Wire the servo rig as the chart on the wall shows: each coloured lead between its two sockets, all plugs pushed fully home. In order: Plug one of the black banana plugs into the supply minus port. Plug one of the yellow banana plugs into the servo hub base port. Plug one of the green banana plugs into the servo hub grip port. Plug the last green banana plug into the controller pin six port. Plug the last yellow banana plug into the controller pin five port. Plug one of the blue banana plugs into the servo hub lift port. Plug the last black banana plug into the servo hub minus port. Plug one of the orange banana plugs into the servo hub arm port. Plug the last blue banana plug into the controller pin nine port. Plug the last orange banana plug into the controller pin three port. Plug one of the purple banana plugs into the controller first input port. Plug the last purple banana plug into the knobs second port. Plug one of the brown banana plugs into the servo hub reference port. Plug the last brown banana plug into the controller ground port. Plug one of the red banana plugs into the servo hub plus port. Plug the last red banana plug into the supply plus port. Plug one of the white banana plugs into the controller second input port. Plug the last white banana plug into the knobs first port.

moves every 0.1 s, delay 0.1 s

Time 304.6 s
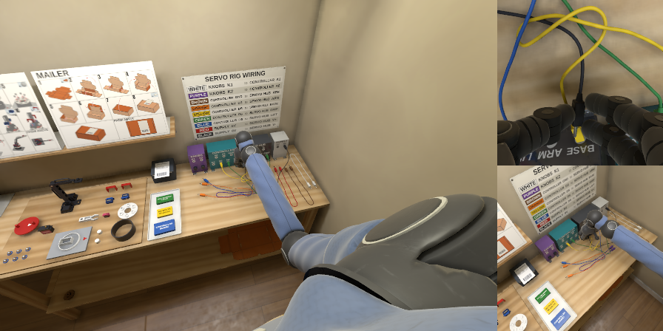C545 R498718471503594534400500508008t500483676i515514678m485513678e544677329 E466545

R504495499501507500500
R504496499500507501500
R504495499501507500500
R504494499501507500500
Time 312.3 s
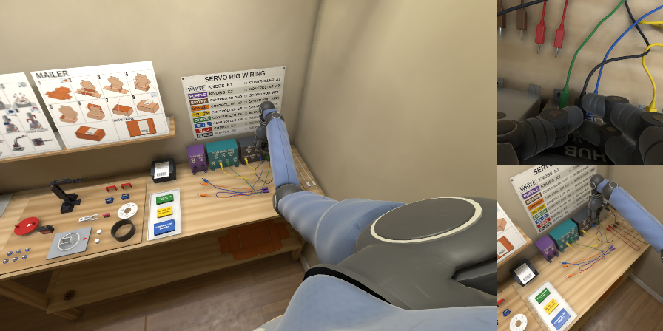C545 R524708490501600500407500462000t500492673i515511677m485508676e537654361 E466545

Rt500491503i500506501m500505501
Rm500506501
Rt500495501
R500499497500501500500t500499500
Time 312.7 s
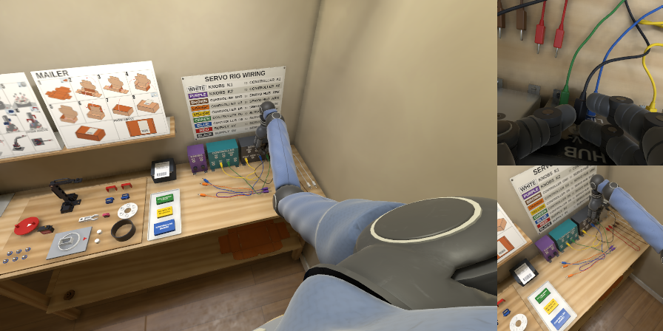C545 R525708489500600500407500462007t500483676i515516678m485510676e537654360 E466545

R502501490500507500500m500504501
R504503483500513500500t500503501i500496500m500499502
R503502486500510500500i500495500m500502501
R501501494t500500501i500495500
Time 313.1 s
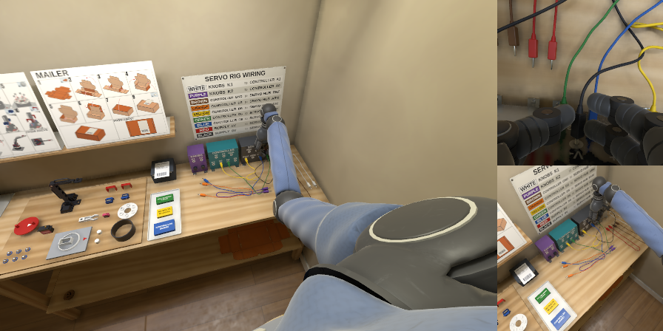C545 R526709485500600500403500474009t500484676i515515678m485515678e537657356 E466545

Rt500498500i500495500
Ri500495500
Rt500501500i500499500m500499500
R500498499t500507498i500497498m500495498
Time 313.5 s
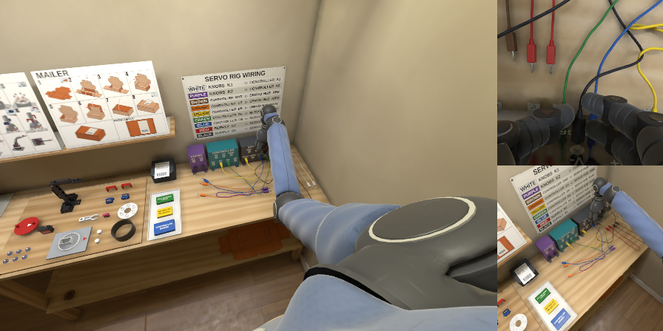C545 R526710484500600500403500475008t500482677i515510678m485517678e537658355 E466545

Rt500508498m500494498
R499497500t500506498
R499497502
R498497503
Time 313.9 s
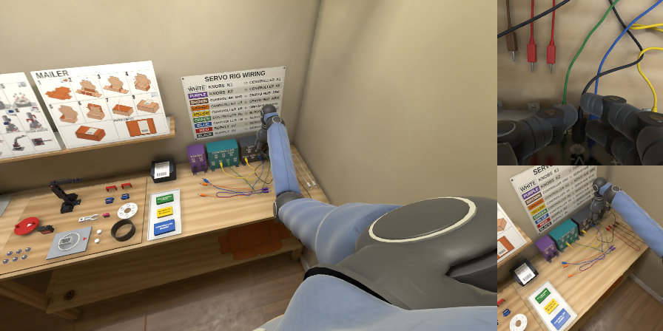C545 R526710485500600500403500475004t500486676i515508677m485516678e537658356 E466545

R498498503
R498498503
R499498502
R499498502m500497499
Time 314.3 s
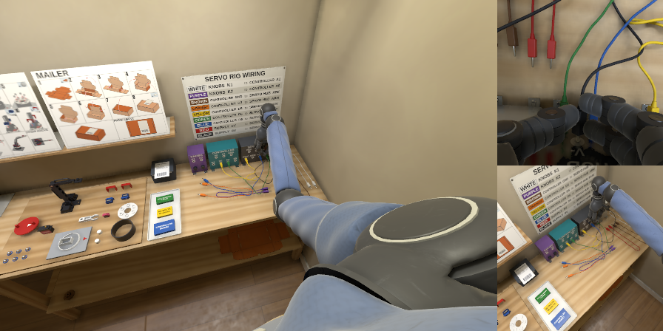C545 R525709487500600500403500475001t500488675i515508677m485514678e537657358 E466545

hold
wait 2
R500500498
R500501498t500501500m500499500
R500501498t500499500i500501500m500501500
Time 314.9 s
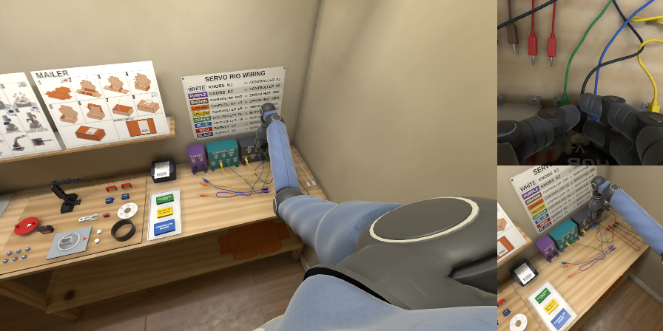C545 R525709487500600500403500475000t500488675i515508677m485514677e537656358 E466545

R500501497t500497500i500503500m500502500
R501501493t500496500i500504500m500504500
R502500490
R501499492t500498500
Rt500497502i500499502m500501501
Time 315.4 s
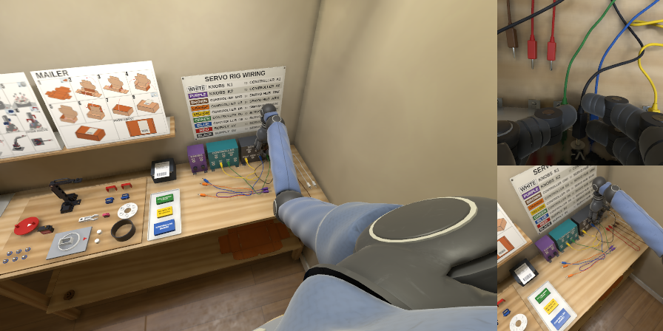C545 R526710485500600500403500475007t500485675i515511676m485518678e537658356 E466545

R500498498t500497501
R500499498i500498501
Rt500499500i500495500
Ri500495500
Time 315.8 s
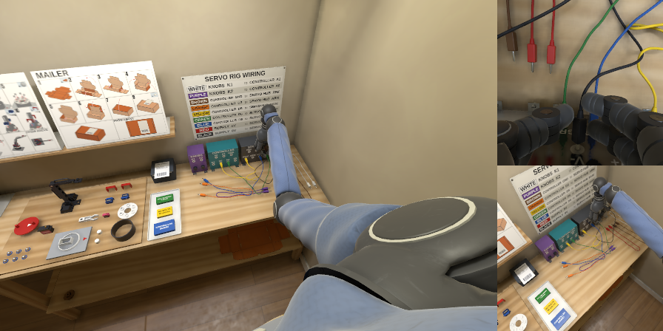C545 R526710484500600500403500475010t500482676i515510678m485519678e537658355 E466545

Ri500495500
R500498499i500494500
Rt500510496i500492496m500491497
R500498500t500503500i500496499m500496499
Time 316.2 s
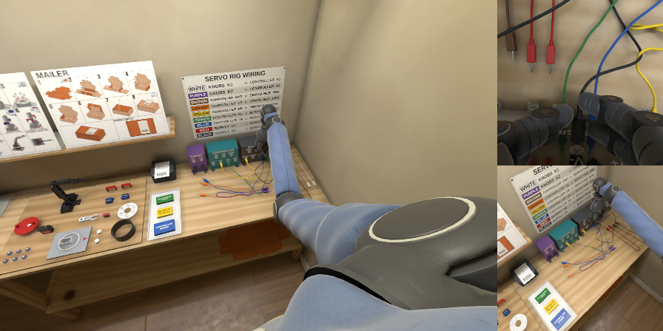C545 R526710484500600500403500475009t500481676i515506679m485519678e537658355 E466545

R499497501t500499501m500495500
R498497503t500502499i500496498m500498499
R498497504t500504498i500495498m500497499
R498497503t500505498m500497498
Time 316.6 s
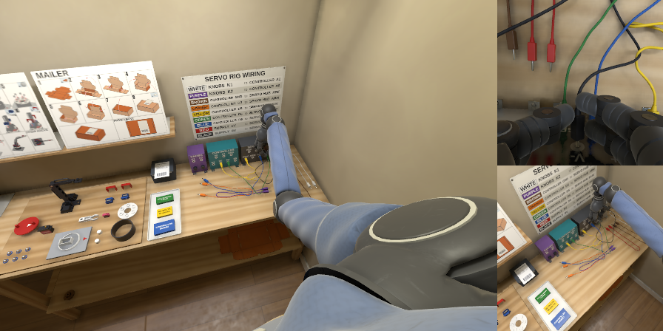C545 R526709486500600500403500475005t500482677i515504678m485515678e537657357 E466545

R499497502m500497499
R499498502
Rt500503499i500497499
Rt500504499i500496498m500497499
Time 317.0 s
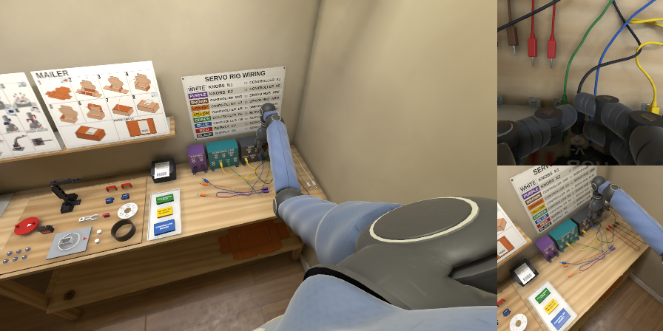C545 R525709487500600499403500475001t500485675i515502677m485514677e537656358 E466545

Ri500495498
Rt500505498m500496499
hold
R500500499t500503499i500499499m500498500
R500501498t500498500i500508500m500502500
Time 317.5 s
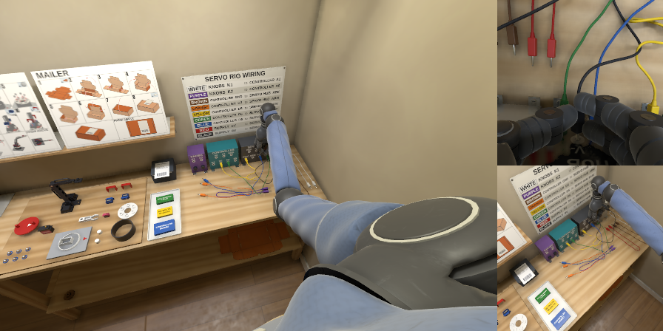C545 R525709487500600499403500475000t500486675i515503677m485513677e537656358 E466545

Rt500495502i500514501m500504501
R500501497t500494502i500515501m500504501
R501500494t500495502m500504501
R502498491t500497501
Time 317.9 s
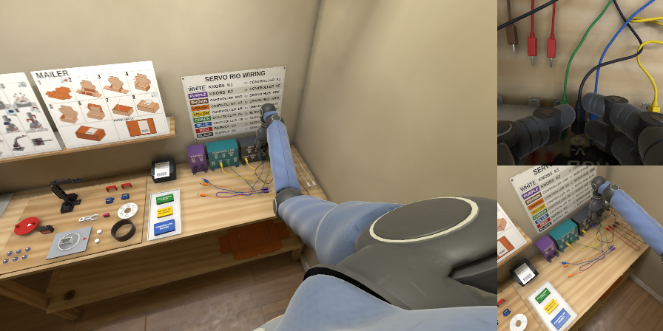C545 R526710487500600500403500475010t500482676i515513678m485517678e537656358 E466545

R501498492i500501500
Rt500505500i500496500m500496500
Rt500506500i500495500m500495500
R500498499t500507499i500495500m500494500
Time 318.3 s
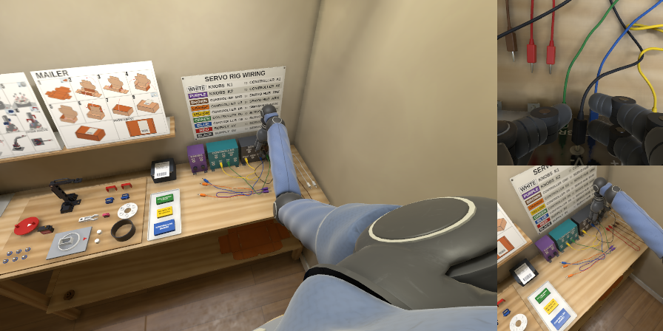C545 R526710484500600500403500475015t500480677i515517678m485519678e537658355 E466545

Rt500501499i500495500m500500499
Ri500495500
Ri500495500
R500498499i500494500
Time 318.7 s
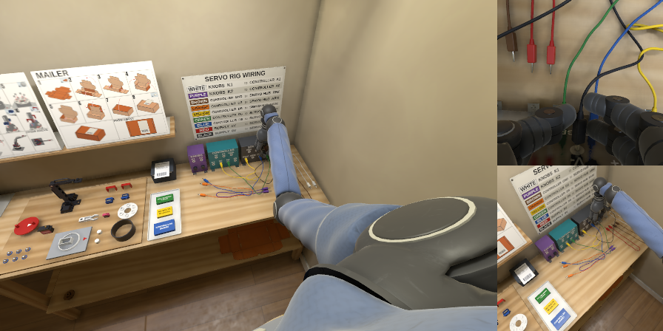C545 R526710484500600500403500475008t500484677i515512678m485518678e537658355 E466545

R500498500i500494500
R499498500i500494499
R498497501t500505498i500495497m500497499
R498496503t500516493i500487493m500488496
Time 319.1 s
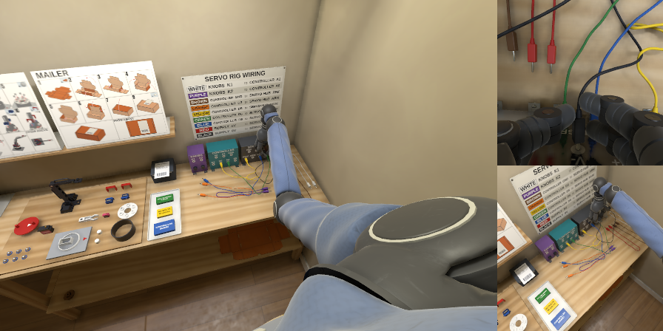C545 R526710485500600500403500475007t500483677i515508679m485518678e537658356 E466545

R498496504t500526487i500480489m500481492
R498498503t500527486i500479489m500480491
R499498502t500524487
R498498503t500521489i500485492m500482492
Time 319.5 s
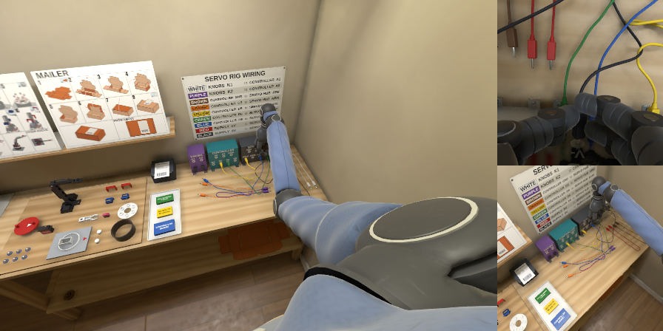C545 R525709486500600499403500475000t500489675i515502676m485516677e537657358 E466545

Rt500513494i500487494m500489496
Rt500510496i500490495m500492497
Rt500506498i500492497m500495499
Rt500503499i500495498m500497500
